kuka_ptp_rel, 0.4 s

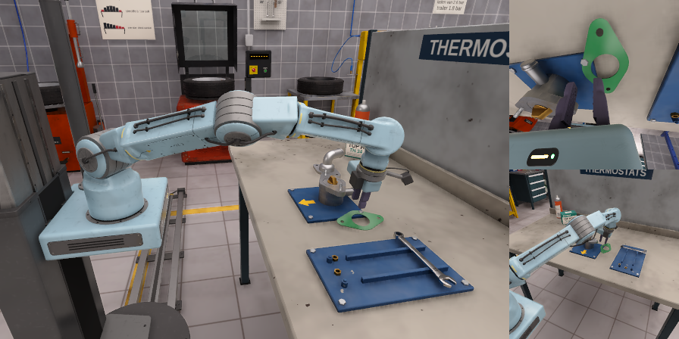R joints 34 69 46 47 -60 93 149, 716 -196 55, 0 19 -98, -1 -98 -19, 26. Torso joints 497. Base. Camera 312 -816 440, 17 90 -39, 98 -19 0

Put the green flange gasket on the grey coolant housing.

PTP_REL {A1 0.02, A2 0.17, A3 -0.05, A4 0.03, A5 0.10, A6 -0.13, A7 0.13}
